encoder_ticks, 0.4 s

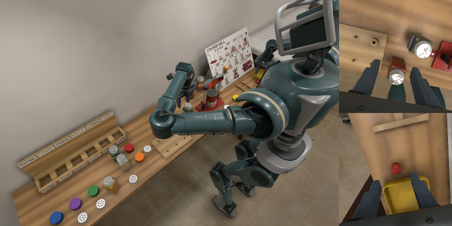R joints 64 88 -86 117 -101 71 -59, 330 -413 71, 0 0 -100, 100 -2 0, 48. L joints 87 55 -86 116 -91 92 61, 408 222 182, 0 1 -100, 0 -100 -1, 50. Torso joints 415. Base. Camera -94 697 905, 52 -39 -76, -64 -77 -4
2775,3054,1075,3376,903,2857,1378,48,3035,2675,1066,3367,1008,3096,2737,50,415,0,0,2048

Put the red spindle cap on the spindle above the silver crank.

2757,3036,1063,3360,885,2836,1383,48,3035,2674,1066,3366,1008,3096,2737,50,415,0,0,2048
